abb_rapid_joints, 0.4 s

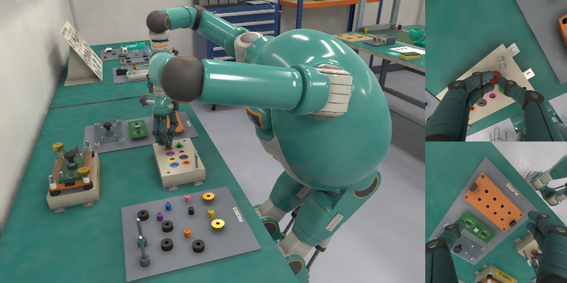R joints 105 99 -58 128 110 -94 -78, 389 -292 940, 0 0 -100, -71 71 0, 110, tips 0 -64 146, 12 63 147, -12 63 147. L joints 129 32 -84 100 -81 84 -35, 425 -61 864, 4 5 -100, -64 -77 -7, 4, tips 0 10 145, 12 -12 146, -12 -10 146. Torso joints 365. Base. Camera 520 891 1347, -21 -86 -46, -96 26 -5
T_ROB_R: MoveAbsJ [105.1,98.9,-57.7,128.4,110.1,-94.4,-77.5], vmax, fine, tool0;
T_ROB_R: g_MoveTo 109.6;
T_ROB_R: Set_thumb [0.0,-64.0,145.6];
T_ROB_R: Set_index [11.5,62.8,147.0];
T_ROB_R: Set_middle [-11.5,62.8,147.0];
T_ROB_L: MoveAbsJ [128.7,31.7,-84.4,99.5,-80.9,84.3,-35.1], vmax, fine, tool0;
T_ROB_L: g_MoveTo 4.3;
T_ROB_L: Set_thumb [0.0,10.4,145.1];
T_ROB_L: Set_index [11.5,-11.7,146.4];
T_ROB_L: Set_middle [-11.5,-10.3,146.3];
Set_torso [365.2];
Set_base [0.0,0.0,0.0];

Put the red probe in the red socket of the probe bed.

T_ROB_R: g_MoveTo 109.7;
T_ROB_R: Set_thumb [0.0,-63.9,145.8];
T_ROB_R: Set_index [11.5,63.0,147.0];
T_ROB_R: Set_middle [-11.5,63.0,147.0];
T_ROB_L: MoveAbsJ [128.5,31.8,-84.5,99.9,-81.1,84.0,-34.9], vmax, fine, tool0;
T_ROB_L: g_MoveTo 0.0;
T_ROB_L: Set_thumb [0.0,7.2,144.1];
T_ROB_L: Set_index [11.5,-9.4,145.9];
T_ROB_L: Set_middle [-11.5,-8.1,145.4];
